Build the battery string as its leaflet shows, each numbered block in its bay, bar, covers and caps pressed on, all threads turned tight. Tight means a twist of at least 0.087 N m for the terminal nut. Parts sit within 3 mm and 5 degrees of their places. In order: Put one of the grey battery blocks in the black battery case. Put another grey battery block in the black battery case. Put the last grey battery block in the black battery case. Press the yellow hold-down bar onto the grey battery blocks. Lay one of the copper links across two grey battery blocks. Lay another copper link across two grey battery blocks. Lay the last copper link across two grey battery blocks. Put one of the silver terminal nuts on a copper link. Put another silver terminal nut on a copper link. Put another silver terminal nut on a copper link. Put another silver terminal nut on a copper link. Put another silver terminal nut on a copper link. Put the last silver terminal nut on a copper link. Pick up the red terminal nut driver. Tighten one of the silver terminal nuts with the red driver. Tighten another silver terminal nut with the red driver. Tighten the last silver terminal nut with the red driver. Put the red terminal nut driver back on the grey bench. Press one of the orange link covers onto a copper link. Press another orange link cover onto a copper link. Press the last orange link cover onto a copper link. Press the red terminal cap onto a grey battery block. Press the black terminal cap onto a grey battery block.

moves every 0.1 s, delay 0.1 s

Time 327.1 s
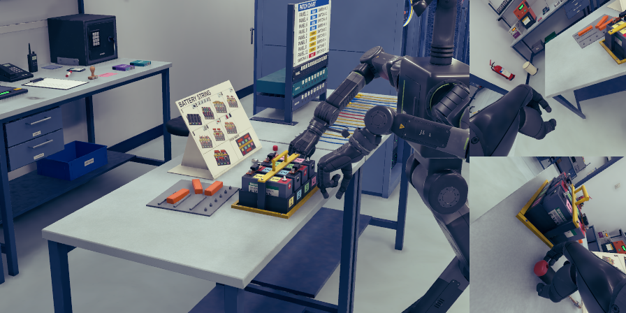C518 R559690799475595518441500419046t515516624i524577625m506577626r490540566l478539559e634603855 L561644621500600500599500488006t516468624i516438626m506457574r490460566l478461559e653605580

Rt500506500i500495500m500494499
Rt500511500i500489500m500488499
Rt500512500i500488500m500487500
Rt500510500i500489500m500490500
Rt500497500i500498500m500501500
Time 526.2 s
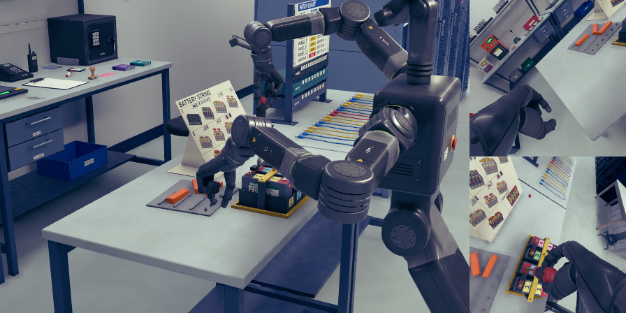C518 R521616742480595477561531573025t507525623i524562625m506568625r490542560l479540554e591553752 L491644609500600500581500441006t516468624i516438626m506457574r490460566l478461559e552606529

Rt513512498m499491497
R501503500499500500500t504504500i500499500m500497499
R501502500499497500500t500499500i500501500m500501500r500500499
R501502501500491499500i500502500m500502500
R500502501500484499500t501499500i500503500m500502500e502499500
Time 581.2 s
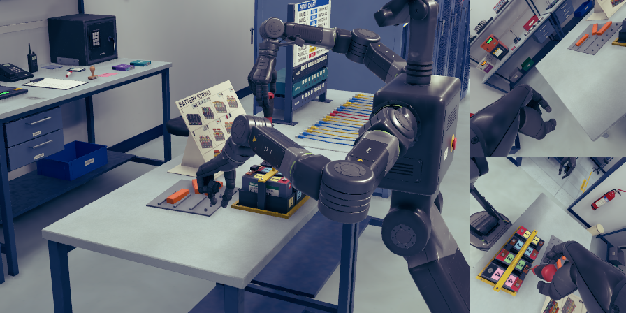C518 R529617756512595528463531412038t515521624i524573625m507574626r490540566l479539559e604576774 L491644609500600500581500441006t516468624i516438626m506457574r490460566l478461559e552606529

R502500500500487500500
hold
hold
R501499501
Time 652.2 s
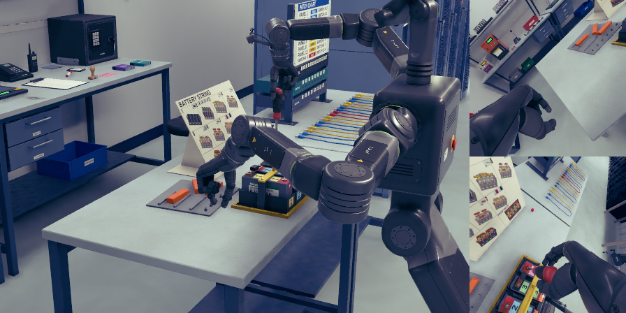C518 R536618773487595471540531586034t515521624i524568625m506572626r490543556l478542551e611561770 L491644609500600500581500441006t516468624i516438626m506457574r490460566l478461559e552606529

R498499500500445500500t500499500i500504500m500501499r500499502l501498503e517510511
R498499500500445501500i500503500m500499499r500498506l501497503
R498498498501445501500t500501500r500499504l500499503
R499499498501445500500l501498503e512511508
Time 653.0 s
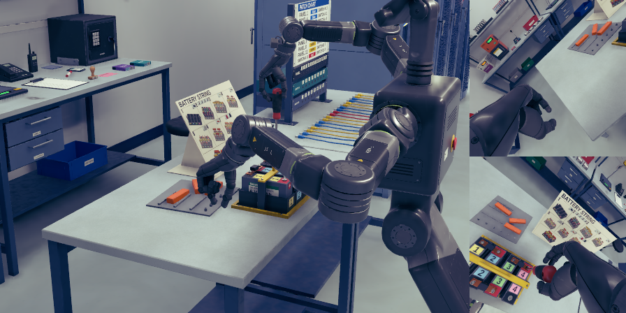C518 R536617772529595488413531538038t515520624i524573625m506574625r490541563l478540558e621570778 L491644609500600500581500441006t516468624i516438626m506457574r490460566l478461559e552606529

R502500498500445500500r500500502
R503500498500445500500r500500502e489510501
R503499498500444500500
R503499498500445500500
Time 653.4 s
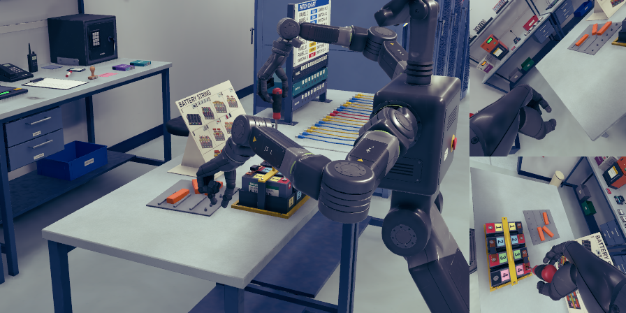C518 R536617772529595512412531464038t515520624i524573625m506574625r490541565l478540559e618575779 L491644609500600500581500441006t516468624i516438626m506457574r490460566l478461559e552606529

R504500498500445500500r500499501e481505496
R504500499500448500500e482502495
R503500500500467500500e488500496
R501500500500487500500
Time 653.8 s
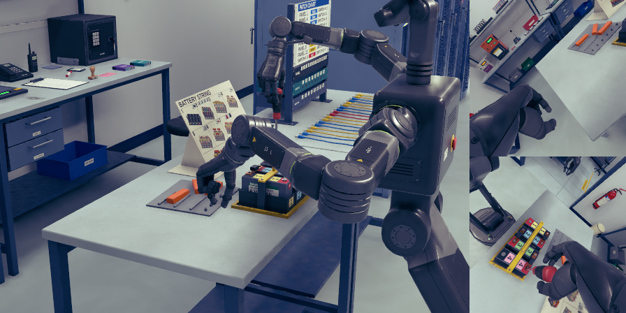C518 R537617772512595529463531412038t515520624i524573625m506574625r490540566l478540560e611578778 L491644609500600500581500441006t516468624i516438626m506457574r490460566l478461559e552606529

hold
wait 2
R501499500
hold
hold
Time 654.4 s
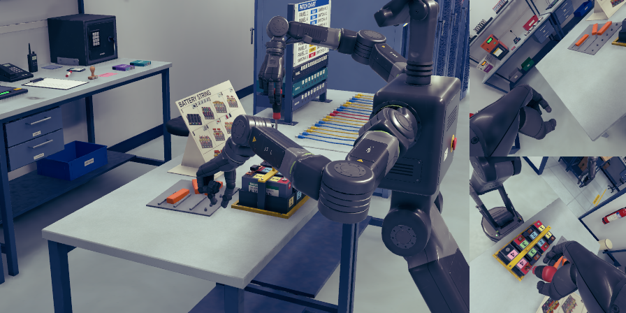C518 R536617771509595530473531409038t515520624i524573625m506574625r490540566l478540560e610578777 L491644609500600500581500441006t516468624i516438626m506457574r490460566l478461559e552606529

hold
R501499501500506500500t500502500i500499500m500498500
R500499501500514500500t500508500i500493500m500492500
R499499501500530500500t500512500i500489500m500488500
R498500502500546500500t500503500i500499500m500499500r500500499
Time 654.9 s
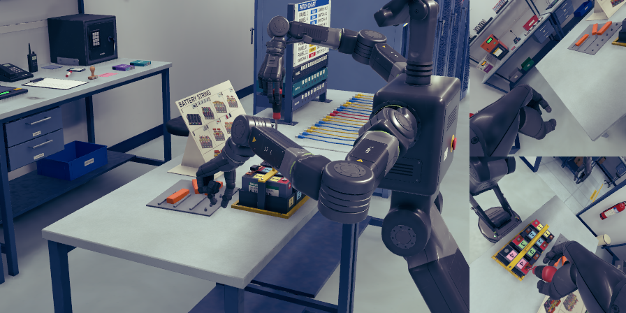C518 R536617771512595529465531412033t515523624i524571625m506571625r490540566l478540560e611577777 L491644609500600500581500441006t516468624i516438626m506457574r490460566l478461559e552606529

R498500502500554500500t500506498i499502499m500499498r500501498l501500499e519492503
R499500503500555501500t501512496i499501499m500497497r500500497l501500497
R499500503500555501500t501513496i499497499m500494498r500500497
R500499503499554501500t501512497i499494499m500491498r500500497l500500497e512490500
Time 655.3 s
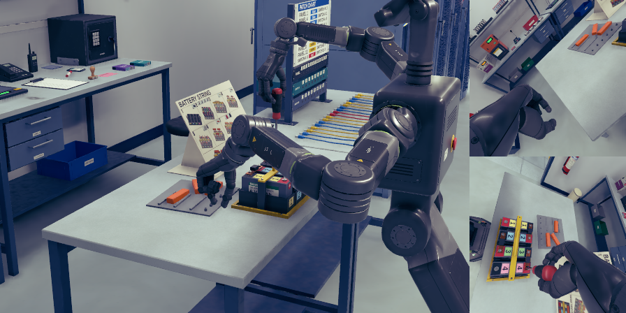C518 R536617772528595514415531457029t515526624i523569625m506571625r490540565l479540558e618575779 L491644609500600500581500441006t516468624i516438626m506457574r490460566l478461559e552606529

R500499503499555500500r500500497
R500499504500555500500t500507499i500496500m500493499r500500497l500500498
R501500504500556500500r500500497l501501498e500486494
R502500503500556500500i500498499m499495498l501501498e496484492
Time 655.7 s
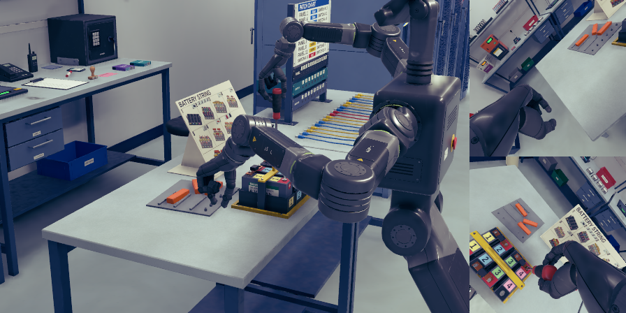C518 R536617772529595490410531530028t515526624i523567625m507570625r490540561l479540555e622571778 L491644609500600500581500441006t516468624i516438626m506457574r490460566l478461559e552606529

R503499503500555499500t501509498r500501497l500501498
R503499502500555500500t501511497i499498499m500495498l500500498
R502500502500556500500t501510498l500500498e486486489
R503500502499555500500t501510498i500496500r499501499l500501498
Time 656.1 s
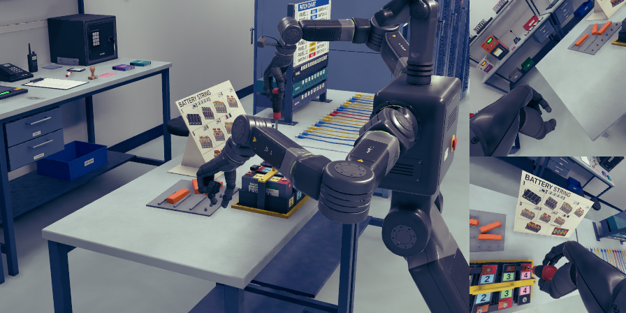C518 R536617773513595472459531586028t515526624i523568624m506570625r491541558l479541553e619565775 L491644609500600500581500441006t516468624i516438626m506457574r490460566l478461559e552606529

R504499501499554500500t501511497m500493498
R504500501500555500500t501510497r499501499e481491489
R504500500500555499500t501512497i499496499r500502499e481491488
R504500499499556499500t501510498i499497499e481494489
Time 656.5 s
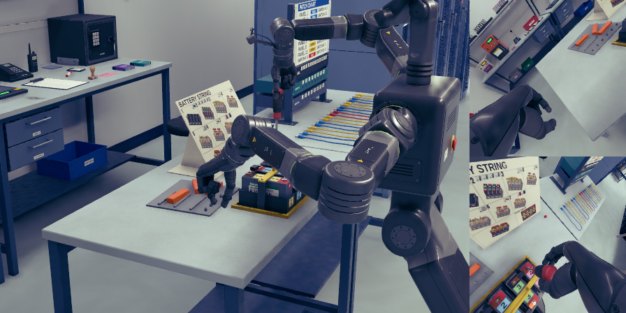C518 R536617773489595471532531589028t515526624i524567625m506570625r490542556l478542551e612561771 L491644609500600500581500441006t516468624i516438626m506457574r490460566l478461559e552606529

R503500498499555500500t501508498m500494498e483498491
R503499498500551500500t501510498
R502499499500533500500t501512497i499496499m499493498
Rt501511498i500497500m499494499
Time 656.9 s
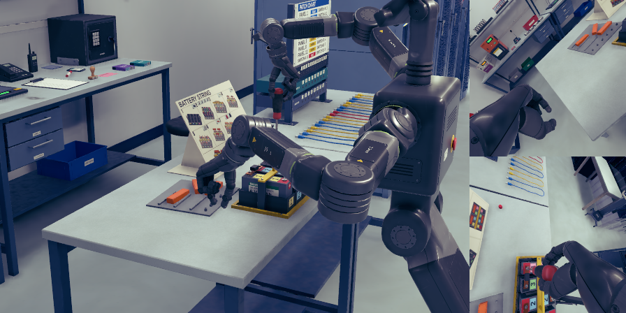C518 R537617773472595487586531540028t515526624i524567625m507570625r490543556l478542551e605559767 L491644609500600500581500441006t516468624i516438626m506457574r490460566l478461559e552606529

Rt501508499i500498500m500495499
Ri500498499
Rt501508498
hold
R501500501
hold
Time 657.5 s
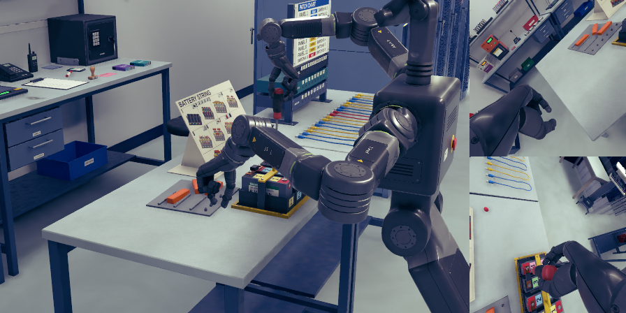C518 R537617773471595490590531531028t516526624i524568625m506570625r490543556l478542551e605560767 L491644609500600500581500441006t516468624i516438626m506457574r490460566l478461559e552606529

hold
R501500501500495500500t500506499m500496499
R500500501500486500500t500502500i500499500m500498500
R499500502500470501500t500499500i500501500m500501500
R499499503500455501500t500499500i500502500e513499506
